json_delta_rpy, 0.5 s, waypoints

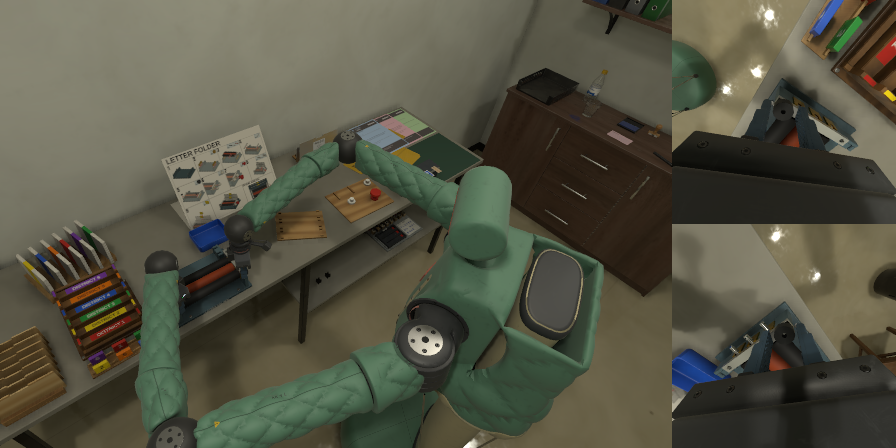R 719 120 893, 0 1 -100, -71 71 1, 35. L 802 349 894, 0 1 -100, 100 2 0, 35. Base. Camera 107 756 2052, 29 -63 -72, -86 -50 9

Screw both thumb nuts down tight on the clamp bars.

{"right": {"position": {"x": -0.4, "y": -0.7, "z": -0.4}, "rotation": {"roll": 0.1, "pitch": 0.2, "yaw": -11.0}, "grip": 0.00}, "left": {"position": {"x": 0.1, "y": 0.0, "z": 0.3}, "rotation": {"roll": -0.1, "pitch": 0.2, "yaw": -11.5}, "grip": 0.00}}
